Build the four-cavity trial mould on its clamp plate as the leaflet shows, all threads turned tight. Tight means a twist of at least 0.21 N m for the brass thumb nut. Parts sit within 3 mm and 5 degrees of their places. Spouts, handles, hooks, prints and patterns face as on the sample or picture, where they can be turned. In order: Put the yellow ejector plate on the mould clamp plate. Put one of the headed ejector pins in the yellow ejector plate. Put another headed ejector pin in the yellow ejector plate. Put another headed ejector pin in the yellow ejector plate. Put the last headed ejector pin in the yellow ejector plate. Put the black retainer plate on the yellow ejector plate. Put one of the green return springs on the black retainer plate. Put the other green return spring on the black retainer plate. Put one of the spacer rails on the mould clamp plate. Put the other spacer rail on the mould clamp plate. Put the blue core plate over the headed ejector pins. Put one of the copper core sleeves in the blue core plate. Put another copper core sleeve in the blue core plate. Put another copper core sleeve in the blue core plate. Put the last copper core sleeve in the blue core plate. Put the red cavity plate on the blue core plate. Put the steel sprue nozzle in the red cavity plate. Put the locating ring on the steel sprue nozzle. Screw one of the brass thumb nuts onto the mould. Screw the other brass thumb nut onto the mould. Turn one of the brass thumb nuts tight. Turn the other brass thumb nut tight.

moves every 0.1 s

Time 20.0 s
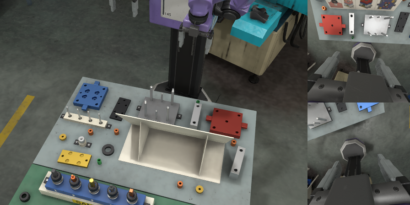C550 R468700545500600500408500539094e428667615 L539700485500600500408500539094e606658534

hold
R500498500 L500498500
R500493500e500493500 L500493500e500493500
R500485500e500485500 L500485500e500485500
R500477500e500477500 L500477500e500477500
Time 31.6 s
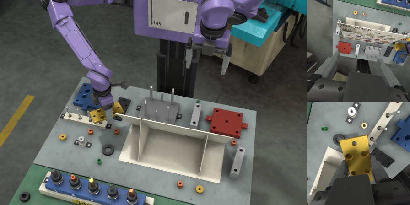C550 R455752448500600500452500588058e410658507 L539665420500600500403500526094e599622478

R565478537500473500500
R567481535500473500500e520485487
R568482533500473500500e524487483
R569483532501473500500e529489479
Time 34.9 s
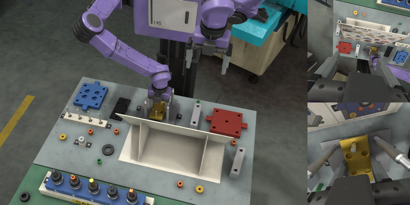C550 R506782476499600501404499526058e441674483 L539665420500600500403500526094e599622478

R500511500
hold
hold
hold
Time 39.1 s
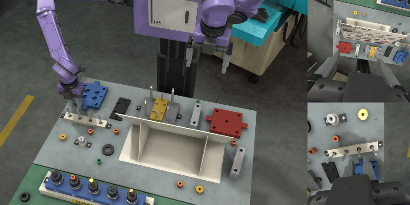C550 R417762465500600500403500525024e393667535 L539664420500600500403500526094e599621478

hold
hold
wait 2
R500505501
R500511501500501500500
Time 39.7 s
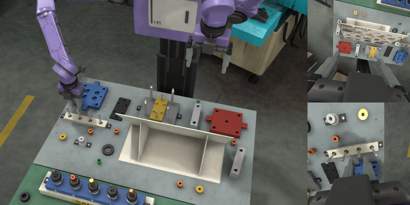C550 R417763465500600500403500525024e393667534 L539664420500600500403500526094e599621478

R500521501
R500527500
R500526501
R500521500
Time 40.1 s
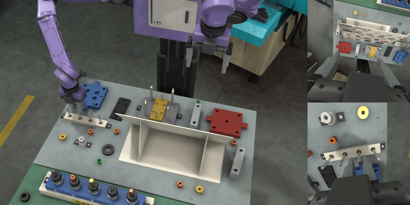C550 R417769465500600500404500526024e394669531 L539664420500600500403500526094e599621478

R500512501
hold
hold
hold
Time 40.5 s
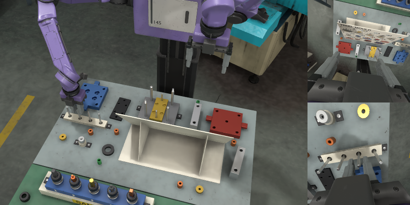C550 R417773465500600500404500526024e394670530 L539664420500600500403500526094e599621478

R500500500500500500476
hold
hold
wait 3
R500495500
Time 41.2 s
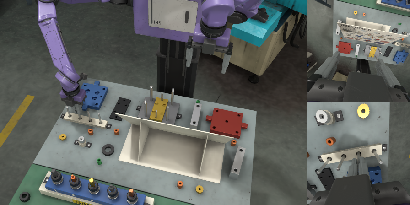C550 R417773465500600500404500526006e394670530 L539664420500600500403500526094e599621478

R500488500
R502476501e497495511
R506466503e497492515
R519459507e497489516
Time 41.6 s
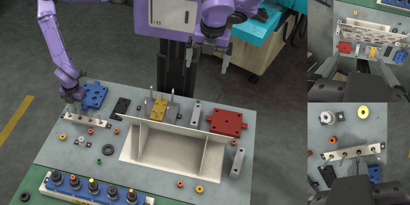C550 R417768465500600500403500526006e394668533 L539664420500600500403500526094e599621478

R533459513e499487513
R549467516e502486503
R560476517e506485491
R568484516e510483478
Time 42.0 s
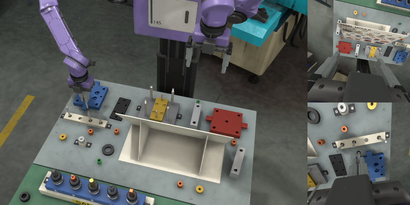C550 R430756469500600500404500526006e394664535 L539664420500600500403500526094e599621478

R571490514e515482468
R573494513e520481459
R574496512e525482454
R574497512e531483450
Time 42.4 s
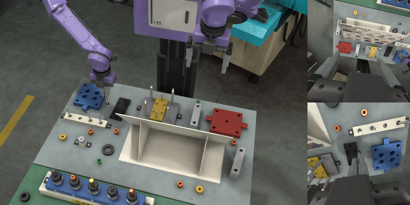C550 R452754473499600500404499526006e399658524 L539664420500600500403500526094e599621478

R574498512e537485448
R574499511e542487448
R575500511e548490448
R575501510e553493450
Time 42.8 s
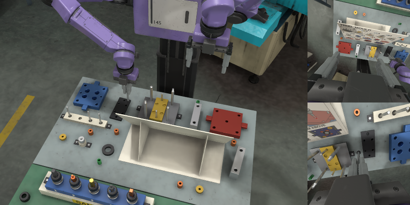C550 R475753476499600500404499526006e411653507 L539664420500600500403500526094e599621478

R576502510e557496453
R575505510e561500456
R574509510e563505460
R565516509e559511466
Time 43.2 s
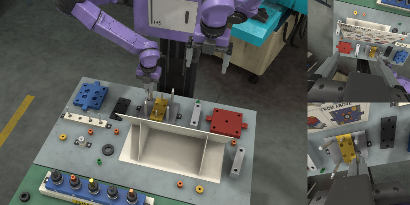C550 R495754478499600500404499526006e430652493 L539664420500600500403500526094e599621478

R554522507e551515473
R536523505e536517481
R521520502e522515488
R509514501
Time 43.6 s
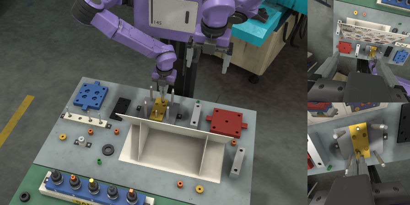C550 R511761481500600500404499526006e444657485 L539664420500600500403500526094e599621478

hold
hold
hold
hold
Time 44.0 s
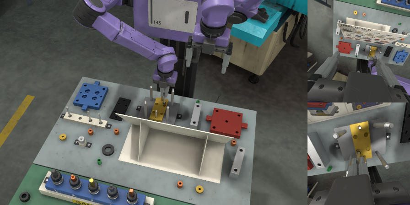C550 R512763481500600500404500526006e445658484 L539664420500600500403500526094e599621478

R501502500
R501504500
R501508500
R500510500
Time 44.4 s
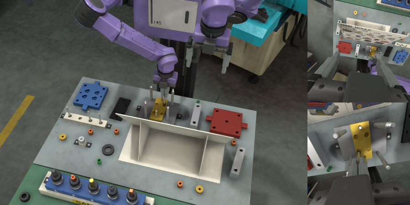C550 R512764481500600500403500526006e445659484 L539664420500600500403500526094e599621478

R500511500
R500510500
R500507500
hold
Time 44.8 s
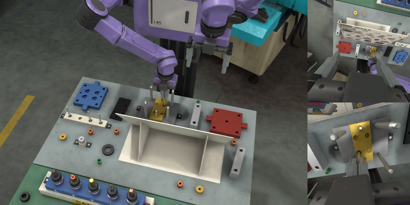C550 R512767481500600500404500526006e446661483 L539664420500600500403500526094e599621478

R500501500499500500500
hold
hold
hold
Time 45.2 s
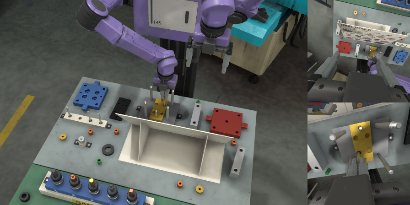C550 R512767481500600499404500526006e447661483 L539664420500600500403500526094e599621478

R500500500500500500511
hold
hold
hold
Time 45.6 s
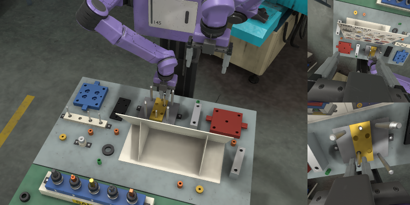C550 R512768481500600499404500526017e447660483 L539664420500600500403500526094e599621478

R500497500
R500492500
R499482500e492491504
R496471499e487484508
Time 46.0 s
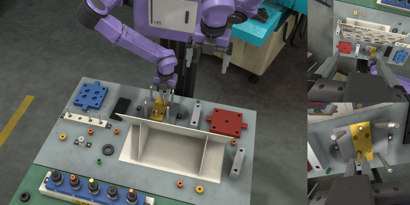C550 R512766481500600499404500526017e446659484 L539664420500600500403500526094e599621478

R487464496e477480513
R472462491e464478520
R456468486501500500506e452482526
R442477482e444489531
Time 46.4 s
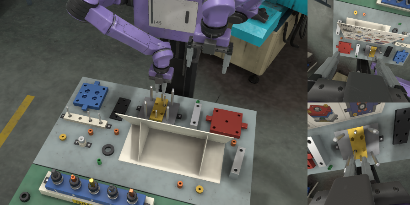C550 R508756479500600499404500526017e436653489 L539664420500600500403500526094e599621478

R434487479e442497534
R430494478e443503536
R429498477e447508538
R428501477e452510539
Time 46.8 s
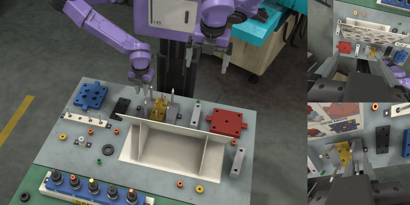C550 R488751473501600500404501526023e418653500 L539664420500600500403500526094e599621478

R428503477e457512538
R428504477e463513537
R428507477e468515534
R428510477e473517531
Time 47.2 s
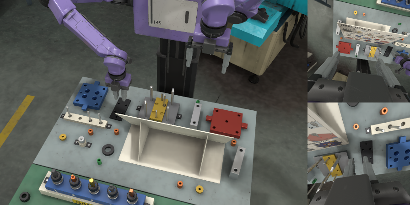C550 R465751466501600500404501526023e406657513 L539664420500600500403500526094e599621478

R434517480e479518524
R444524483e485519516
R459527487
R475526492
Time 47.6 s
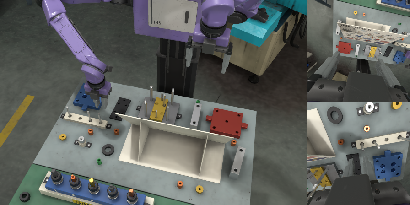C550 R444758459501600500404501526023e400663519 L539664420500600500403500526094e599621478

R488518496
R496511499
R500504500
hold
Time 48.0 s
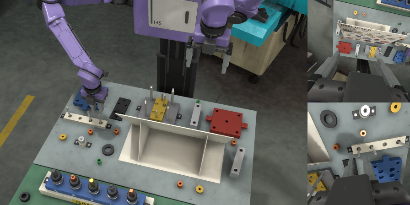C550 R441763458500600500404500526023e400665518 L539664420500600500403500526094e599621478

hold
R500500500
R500501500
R500505500500499500500
R500511500
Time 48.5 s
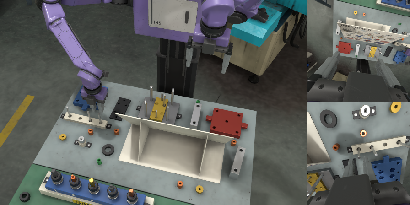C550 R441763458500600500403500526023e400665518 L539664420500600500403500526094e599621478

R500520500
R500527500
R500527500e502513492
R500521500
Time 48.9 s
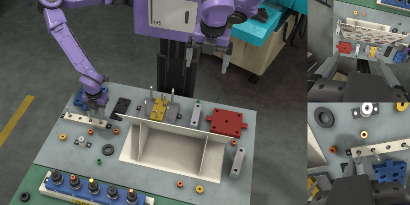C550 R441770458500600500403500525023e401668515 L539664420500600500403500526094e599621478

R500512500
hold
hold
hold
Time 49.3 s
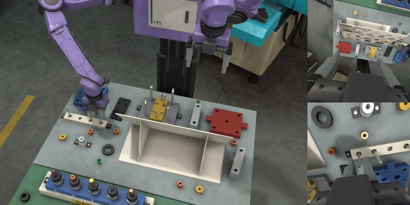C550 R441773458500600500403500525023e401670514 L539664420500600500403500526094e599621478

R500500500500500500477
hold
R500501500
hold
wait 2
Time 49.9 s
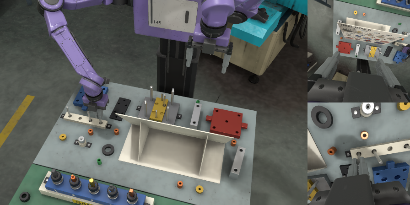C550 R441773458500600500403500525006e401670514 L539664420500600500403500526094e599621478

R500495500
R500487500
R502473500
R507461500e497483510
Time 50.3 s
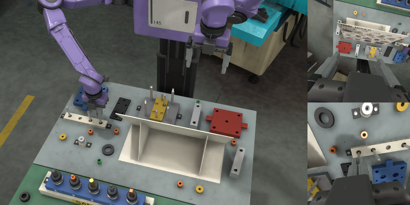C550 R441769458500600500403500526006e401668515 L539664420500600500403500526094e599621478

R521454500e502479503
R538453500e510476493
R555460499e520475480
R566468498e528477470
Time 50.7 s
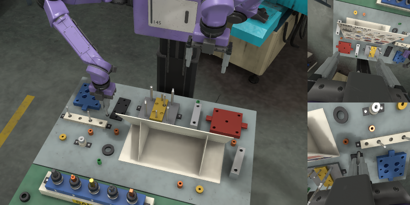C550 R450756458500600500403500526006e403661515 L539664420500600500403500526094e599621478

R573477499e535480464
R575482500e540483462
R577486502e544486462
R577489504e547488463
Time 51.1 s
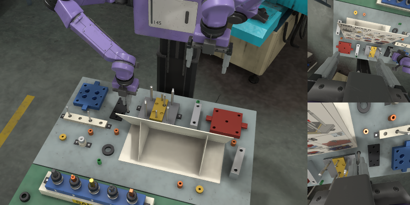C550 R476749457500600500403499526006e415655503 L539664420500600500403500526094e599621478

R576491510e549489467
R574496516e550491470
R568505524e548496474
R560516529e545502476
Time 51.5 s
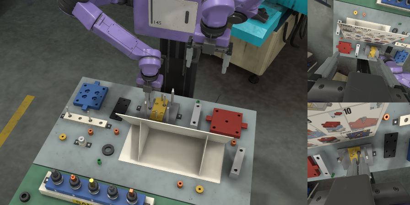C550 R499748462500600500403499526006e430652493 L539664420500600500403500526094e599621478

R545531527e538511479
R530540520e530519481
R516539512
R507531506
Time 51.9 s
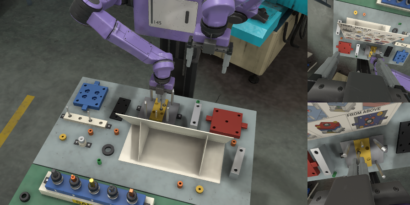C550 R509760468500600500403500525006e441656486 L539664420500600500403500526094e599621478

R502518502
hold
hold
hold
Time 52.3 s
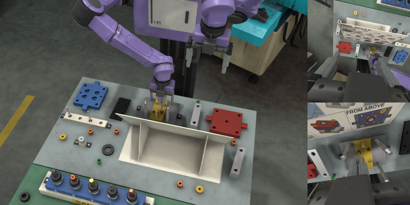C550 R509763468500600500403500526006e443658485 L539664420500600500403500526094e599621478

R500500500
hold
R500501500
R500503501
R500506501
R500510501
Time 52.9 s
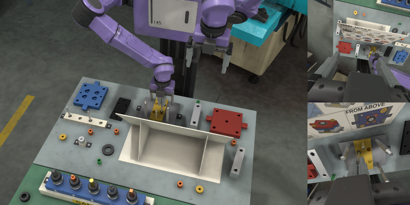C550 R509764468500600500403500525006e443659485 L539664420500600500403500526094e599621478

R500511500499500500500
R500511500
R500509500
hold
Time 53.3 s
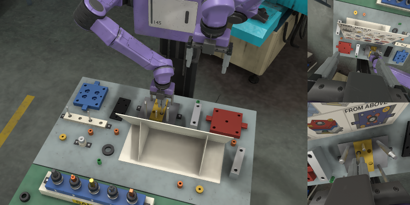C550 R509767468500600499403500525006e444660484 L539664420500600500403500526094e599621478

hold
hold
R500501500500500500511
hold
hold
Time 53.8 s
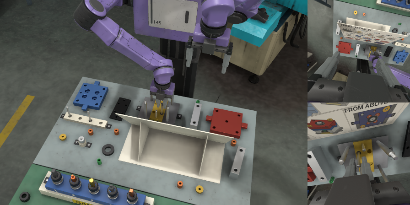C550 R509768468500600499403500525017e445661484 L539664420500600500403500526094e599621478

hold
R500498500
R500493501e496499501
R499486501
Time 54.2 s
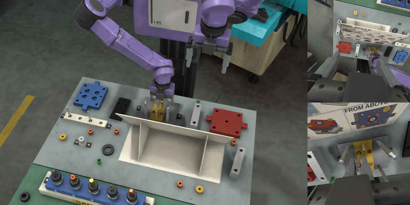C550 R509767468500600499403500525017e445661484 L539664420500600500403500526094e599621478

R496475500
R489465500
R473460499e468476520
R456462500501500500506e453478528
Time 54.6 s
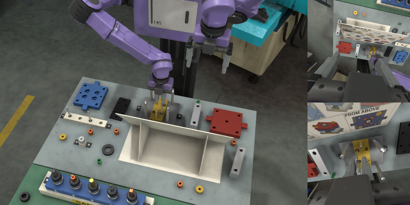C550 R506758468500600499403500525017e440655487 L539664420500600500403500526094e599621478

R439471500e443485534
R429480500e439491540
R424489499e440498543
R423494499e442503547
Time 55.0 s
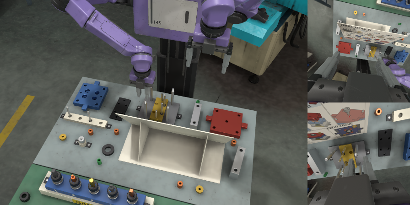C550 R486750468501600500403501526023e421651499 L539664420500600500403500526094e599621478

R423499500e447508549
R422501500e451511552
R422503500e456515553
R421503499e461517553
